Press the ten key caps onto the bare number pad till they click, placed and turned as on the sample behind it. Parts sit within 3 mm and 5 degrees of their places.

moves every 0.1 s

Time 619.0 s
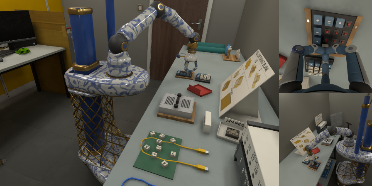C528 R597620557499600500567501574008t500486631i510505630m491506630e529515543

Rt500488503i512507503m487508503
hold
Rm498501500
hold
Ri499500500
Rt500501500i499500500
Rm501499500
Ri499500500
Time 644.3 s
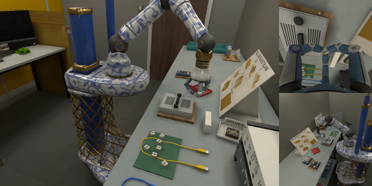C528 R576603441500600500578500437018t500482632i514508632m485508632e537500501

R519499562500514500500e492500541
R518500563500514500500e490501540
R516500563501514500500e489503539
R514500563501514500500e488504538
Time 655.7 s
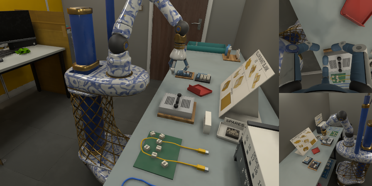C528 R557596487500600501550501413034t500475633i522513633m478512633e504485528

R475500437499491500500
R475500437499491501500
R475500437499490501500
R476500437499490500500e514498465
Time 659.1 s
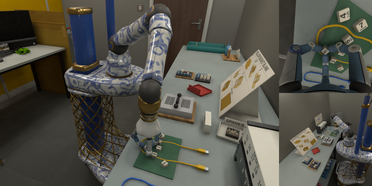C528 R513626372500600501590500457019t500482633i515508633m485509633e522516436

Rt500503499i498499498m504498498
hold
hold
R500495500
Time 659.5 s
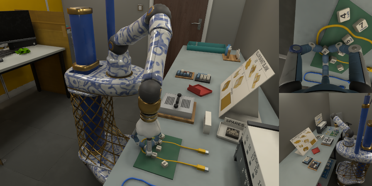C528 R513626372500600501590500457018t500483633i515508633m485509633e522516436

R500488500
R500478501500499501500e502490510
R502468504500498501500e502484515
R507458513500496500500e499473524
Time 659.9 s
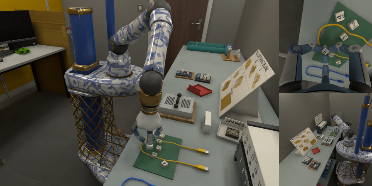C528 R513617373500600500591500458018t500483633i515508633m485509633e522511441

R511452524500493500500i497499498m503497498e498466532
R516457537500489500500i497498498m504497498e497463541
R521466548501485500500e495464546
R523477554501483500500e492468547
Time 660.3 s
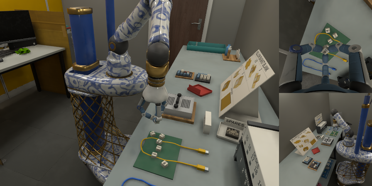C528 R520599388500600500596500473018t500483633i515508633m485508633e520495458

R525487558501482500500t500503498
R526494559501482501500
R526498560501482501500
R526500560501482500500
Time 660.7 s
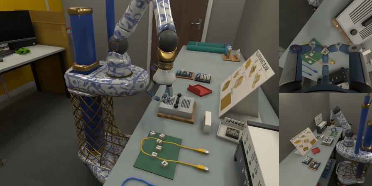C528 R531595414500600499600500500018t500483633i515508633m485508633e514483477

R526500559501482500500
R526500559501482500500e485490528
R526500559501482500500
R525499560501482500500
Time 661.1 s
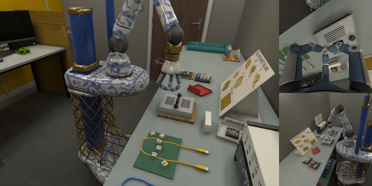C528 R540595437500600499597500524018t500483633i515508633m485508633e506478489

R525499559501482500500
R526500559501482500500
R526500558501483500500
R525499558501483500500i496499497m503497498
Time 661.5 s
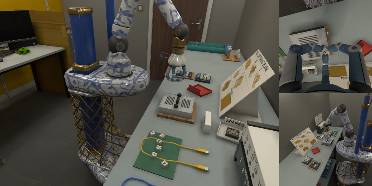C528 R553595467500600499585500553018t500483633i515508633m486508633e502477496

R525499558501482500500
R526500559501482500500e508504520
R527500559501482500500e511506522
R526500559501482500500e512508521
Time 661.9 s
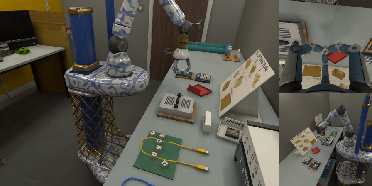C528 R564595493499600499567501574018t500483633i515508632m485508633e504478505

R526500559501482499500e513509521
R526500559501482499500e514511522
R527501559501482500500e516513523
R527502559501482500500e518516523
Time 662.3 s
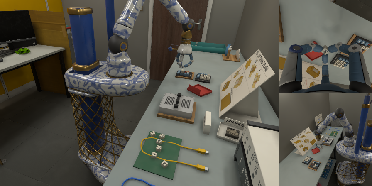C528 R575595519500600499545501590018t500483633i515508632m485508633e511483515

R526505559502482500500e519519524
R526513558502483499500
R526521556501483499500
R523531550501485500500
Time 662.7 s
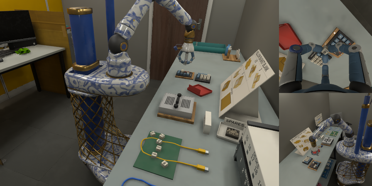C528 R586600545500600499519501598018t500483633i515508632m485508633e520494527

R519537541501488499500
R513536527501491499500
R508530516501495499500
R504521507501498499500
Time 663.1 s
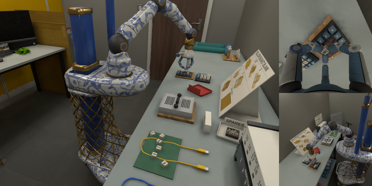C528 R591615559500600499505501600018t500483633i515508632m485508633e529507535

R501512501
R501505499t500502499i498499499
R500502499
R500501499
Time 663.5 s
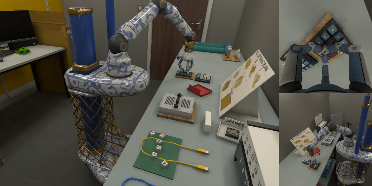C528 R592618559500600500504500600018t500483633i515508632m485508633e530509535

hold
hold
hold
R499503499
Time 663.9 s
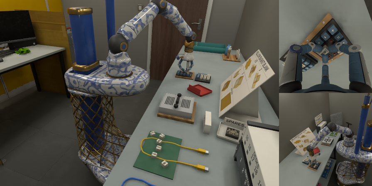C528 R592619559500600500504500600018t500483633i515508632m485508633e530509535

R498506499500501500500
R499505499
R500503499
hold
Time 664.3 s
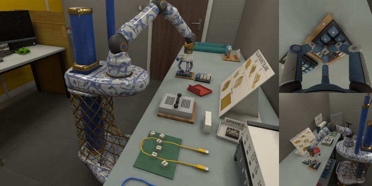C528 R591621559500600500505500600018t500483633i515508632m485508633e531509536

R500500500
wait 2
Rt500501499i499500499m502499499
R500500501t500501500i499500500m501500500
Rt500499500i501501500m499500500
Rt500498500i502501500m498501500
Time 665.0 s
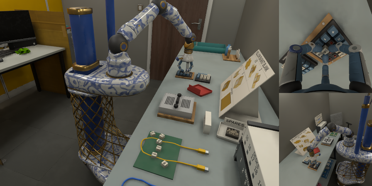C528 R591621559500600500505500600019t500482633i515508632m485508633e531510536

Rt500497500m497501500
Rt500497500i502501500
Rt500497500m498501500
hold
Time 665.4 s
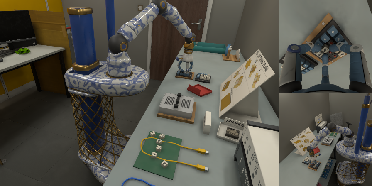C528 R591621559500600500505500600025t500479633i518510632m482509633e531510536

hold
Rt500499500
hold
Rm499501500
Rt500504500i498499500m503499500
R500497499t500506500i496498500m505498500
R500494499i496498500
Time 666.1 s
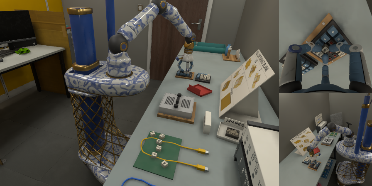C528 R591620559500600500505500600020t500482633i516509633m485509633e530509536

Rt500504500i496498500m505498500
R500498500t500504500i496498500m505498500
Rt500504500i496498500m505497500
R500501500t500504500i496498500m505497500
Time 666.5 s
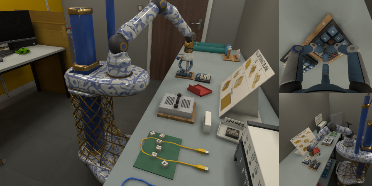C528 R591619559500600500505500600011t500486633i512507633m489506633e530509535

R500502500t500504500i496498500m505497500
R500504500t500505500i496498500m505497500
R499507500t500505500i496498500m504497500
R499510500t500505500i495497500e502505504
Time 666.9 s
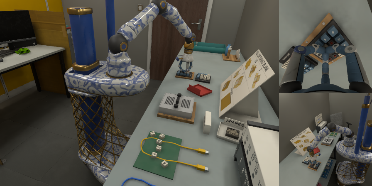C528 R591621559501600500505500600000t500491633i508504633m494503633e531509536

R499510499t500505500e502506504
R499510499t500507495i490494492m511494492e503506502
R499511500500500501500t500515488i481489481m520488480e503506502
Rt500520482i474485471m526484470
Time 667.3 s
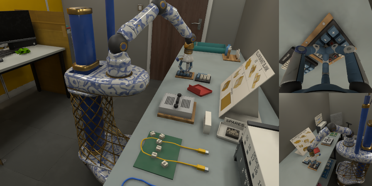C528 R592621559501600500505500600000t500493631i506503630m495503631e531510536

R499509500t500519484i476487474m525485473
Ri476487475
Rt500518486i477488476m524486475
R499503500t500510491i484492485m516490484
R499497499t500494500i501502497m499501497
R498483499t500483502i514509502m485508502
